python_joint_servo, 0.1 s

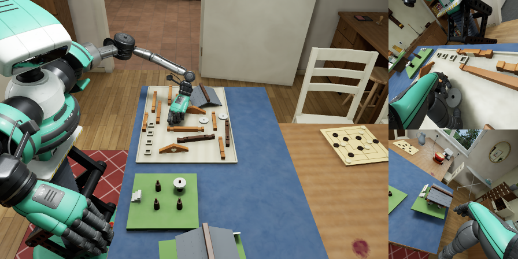R joints -2 86 54 105 90 -100 12, 378 -461 400, 0 0 -100, 100 0 0, 96, tips 15 -12 123, 21 106 124, 4 106 125, -13 107 122, -28 104 102. L joints 76 71 -91 79 124 -81 -111, 410 375 9, 0 0 -100, 36 93 0, 35, tips 16 -13 110, 16 -81 111, 6 -44 74, -10 -41 66, -21 -39 59. Torso joints 288. Base. Camera 621 -741 915, -8 76 -64, 99 13 3
right.servo_j([-0.043, 1.496, 0.942, 1.836, 1.563, -1.746, 0.208])
right.gripper.move(0.096)
right.move_thumb(0.015, -0.012, 0.123)
right.move_index(0.021, 0.106, 0.124)
right.move_middle(0.004, 0.106, 0.125)
right.move_ring(-0.013, 0.107, 0.122)
right.move_little(-0.028, 0.104, 0.102)
left.servo_j([1.332, 1.234, -1.597, 1.386, 2.161, -1.414, -1.938])
left.gripper.move(0.035)
left.move_thumb(0.016, -0.013, 0.110)
left.move_index(0.016, -0.081, 0.111)
left.move_middle(0.006, -0.044, 0.074)
left.move_ring(-0.010, -0.041, 0.066)
left.move_little(-0.021, -0.039, 0.059)
torso.move(0.288)
base.move(0.000, 0.000, 0.000)

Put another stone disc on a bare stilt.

right.servo_j([-0.044, 1.500, 0.940, 1.835, 1.565, -1.743, 0.210])
left.servo_j([1.320, 1.224, -1.598, 1.372, 2.160, -1.405, -1.949])
left.move_index(0.015, -0.081, 0.111)
